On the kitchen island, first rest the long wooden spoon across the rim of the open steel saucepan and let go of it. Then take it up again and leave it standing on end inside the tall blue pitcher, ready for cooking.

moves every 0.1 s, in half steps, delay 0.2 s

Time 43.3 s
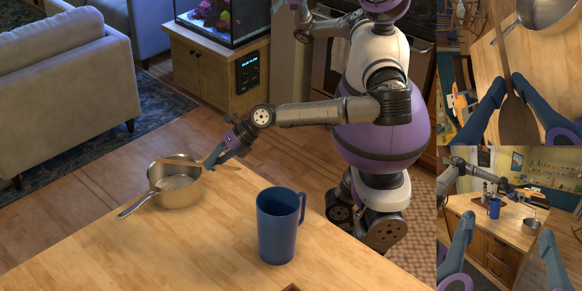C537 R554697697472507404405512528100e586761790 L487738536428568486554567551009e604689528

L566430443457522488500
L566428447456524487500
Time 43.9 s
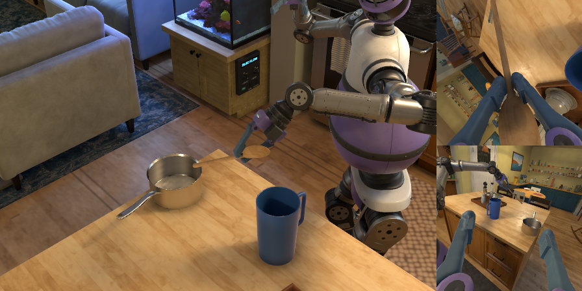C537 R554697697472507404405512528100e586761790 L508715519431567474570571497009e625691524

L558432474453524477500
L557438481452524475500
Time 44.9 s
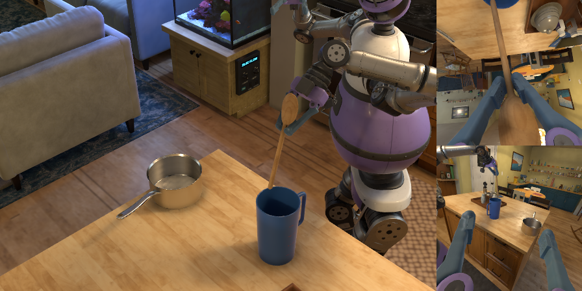C537 R554697697472507404405512528100e586761790 L532694515443564449569504428009e640680533

hold
L501500502499500498500
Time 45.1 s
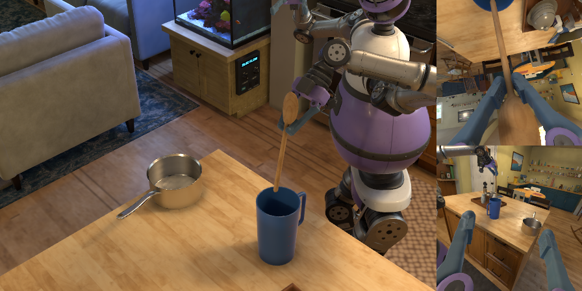C537 R554697697472507404405512528100e586761790 L533695515443564448568501427009e641680533

hold
hold
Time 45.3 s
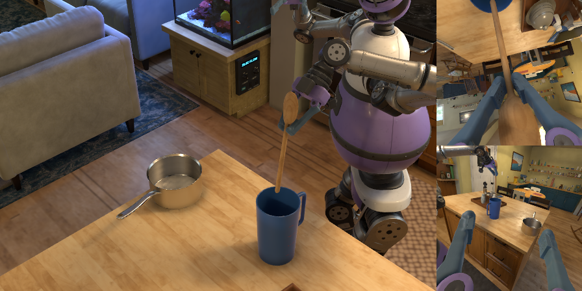C537 R554697697472507404405512528100e586761790 L533695515444564448568500426009e641679533

L499508498
L497522497501500497500
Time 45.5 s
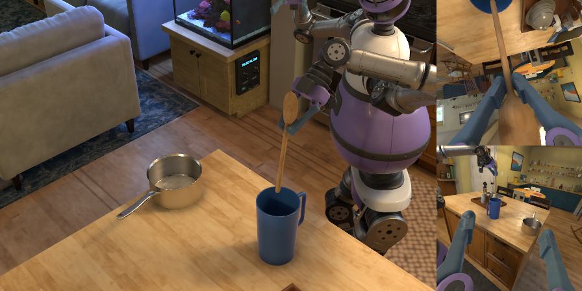C537 R554697697472507404405512528100e586761790 L533695515444565448568500426009e641679533

L493542494502502495500
L490562491504502494500
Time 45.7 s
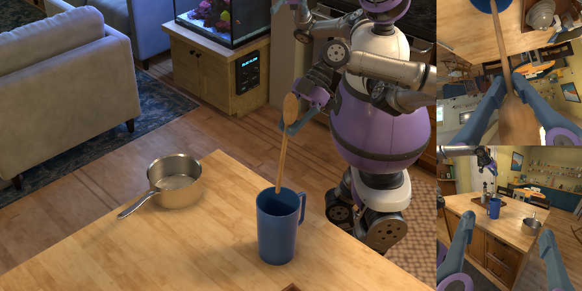C537 R554697697472507404405512528100e586761790 L533697515444565448568500426009e641680533

L488576490504500494500
L487584488506500493500
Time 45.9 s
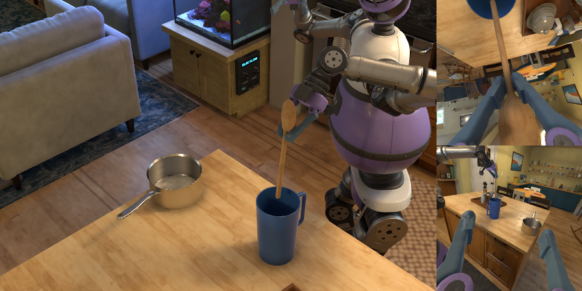C537 R554697697472507404405512528100e586761790 L532703514445567450567499426009e640682531

L486588486507500491500
L486588486507500491500
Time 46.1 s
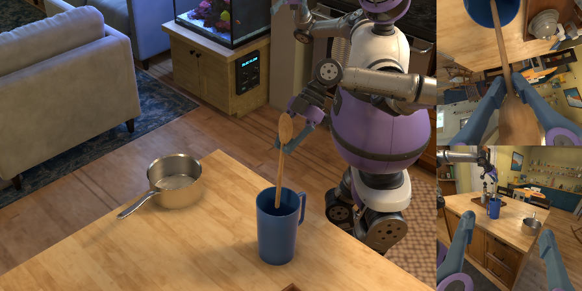C537 R554697697472507404405512528100e586761790 L530713513447570451567499426009e638684529

L484588487508500493500
L485586489506500493500
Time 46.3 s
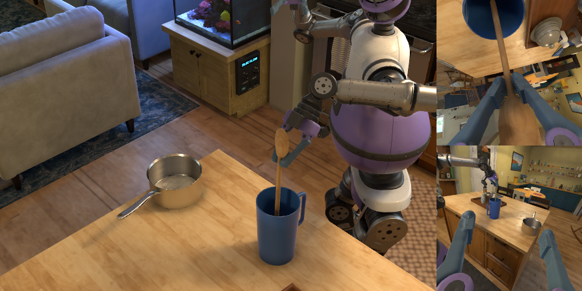C537 R554697697472507404405512528100e586761790 L529723511450573453567499426009e636687527

L488578490506500493500
L489570489506500493500
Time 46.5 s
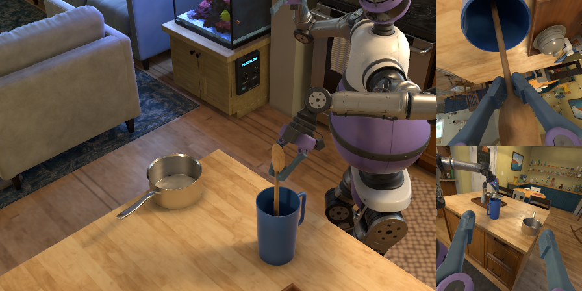C537 R554697697472507404405512528100e586761790 L527732510452575455567499426009e633690526

L492560490505500496500
L493550492505500496500
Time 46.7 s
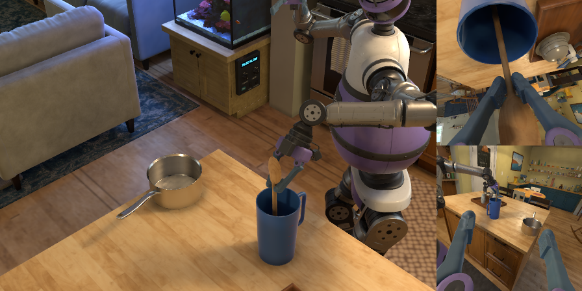C537 R554697697472507404405512528100e586761790 L526740509454577457567499426009e631692524

L493540494
L494530496501500497500
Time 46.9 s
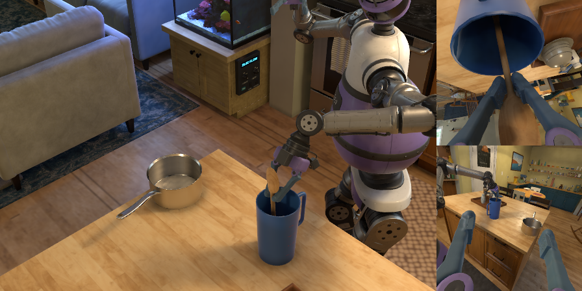C537 R554697697472507404405512528100e586761790 L525746508455579458567499426009e629694523

L497520497501500497500
L499512498
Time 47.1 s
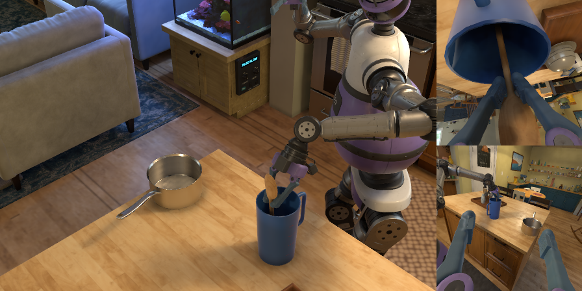C537 R554697697472507404405512528100e586761790 L524750507455580459567499426009e628696522

L500506500
hold
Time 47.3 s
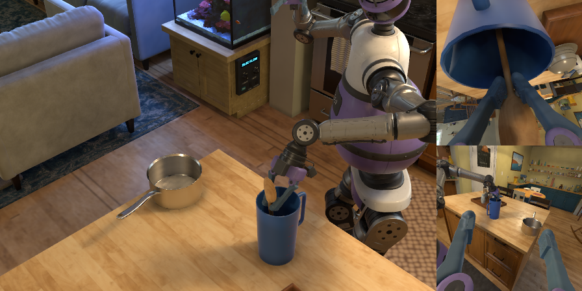C537 R554697697472507404405512528100e586761790 L524751507456580459567499426009e627696522

hold
hold
